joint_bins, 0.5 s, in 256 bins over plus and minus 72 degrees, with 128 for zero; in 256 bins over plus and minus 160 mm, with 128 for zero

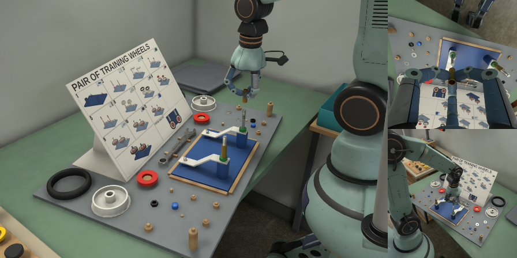R joints 17 -9 133 4 46 -92, 272 -84 197, 1 0 -100, 31 95 0, 9, tips 0 -13 132, 10 6 132, -11 6 132. Torso joints 240. Base. Camera 35 789 644, 35 -77 -53, -91 -42 0

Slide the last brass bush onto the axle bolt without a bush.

126 136 133 127 115 130 0 128 128 128 128 128 128 128 128 128 128 128 128 128
